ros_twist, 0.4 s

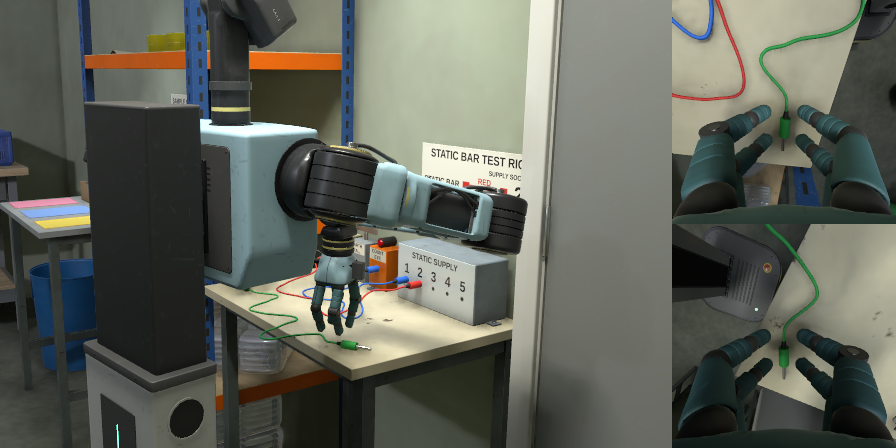R 277 0 868, -1 3 -100, 94 35 1, 26, tips 19 -21 131, 19 21 131, -19 21 131, -19 -21 131. L 372 395 869, 0 -3 -100, -100 3 0, 26, tips 19 21 131, 19 -21 131, -19 -21 131, -19 21 131. Base. Camera -644 -986 1326, 67 72 -20, 73 -68 1

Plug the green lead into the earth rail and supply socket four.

right_twist: {linear: {x: -0.001, y: 0.000, z: -0.001}, angular: {x: 0.00, y: 0.00, z: 0.00}}
right_gripper: {position: 0.026}
right_thumb: {thumb_x: 0.000, thumb_y: 0.000, thumb_z: 0.000}
right_index: {index_x: 0.000, index_y: 0.000, index_z: 0.000}
right_middle: {middle_x: 0.000, middle_y: 0.000, middle_z: 0.000}
right_ring: {ring_x: 0.000, ring_y: 0.000, ring_z: 0.000}
left_twist: {linear: {x: 0.000, y: 0.001, z: -0.002}, angular: {x: 0.00, y: 0.00, z: 0.00}}
left_gripper: {position: 0.026}
left_thumb: {thumb_x: 0.000, thumb_y: 0.000, thumb_z: 0.000}
left_index: {index_x: 0.000, index_y: 0.000, index_z: 0.000}
left_middle: {middle_x: 0.000, middle_y: 0.000, middle_z: 0.000}
left_ring: {ring_x: 0.000, ring_y: 0.000, ring_z: 0.000}
cmd_vel: {linear: {x: 0.000, y: 0.000}, angular: {z: 0.000}}
